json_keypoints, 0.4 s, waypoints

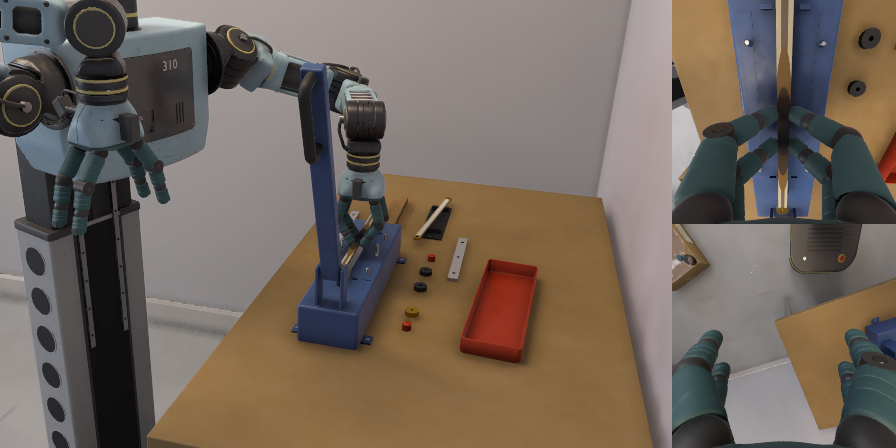R 329 -261 304, 0 0 -100, 0 100 0, 112, tips 19 -66 131, 19 66 131, -19 66 131, -19 -66 131. L 384 243 105, 0 0 -100, 94 34 0, 6, tips 19 11 130, 19 -12 131, -19 -12 130, -19 11 130. Base. Camera 1034 -813 640, -51 77 -38, 82 57 3
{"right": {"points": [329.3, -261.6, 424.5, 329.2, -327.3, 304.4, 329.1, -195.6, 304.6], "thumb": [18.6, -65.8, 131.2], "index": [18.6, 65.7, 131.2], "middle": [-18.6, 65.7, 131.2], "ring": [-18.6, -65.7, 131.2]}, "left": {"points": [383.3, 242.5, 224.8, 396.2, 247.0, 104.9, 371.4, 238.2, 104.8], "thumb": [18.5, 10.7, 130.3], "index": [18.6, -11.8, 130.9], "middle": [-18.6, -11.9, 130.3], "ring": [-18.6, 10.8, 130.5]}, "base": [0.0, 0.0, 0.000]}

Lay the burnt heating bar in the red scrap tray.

{"right": {"points": [329.1, -261.5, 424.5, 329.0, -327.2, 304.5, 329.0, -195.5, 304.6]}, "left": {"points": [403.2, 248.8, 253.4, 412.9, 252.3, 133.4, 394.1, 245.6, 133.4], "thumb": [18.5, 1.6, 126.1], "index": [18.6, 4.5, 123.9], "middle": [-18.6, 2.1, 123.8], "ring": [-18.6, -3.0, 124.2]}, "base": [0.3, -0.4, 0.000]}
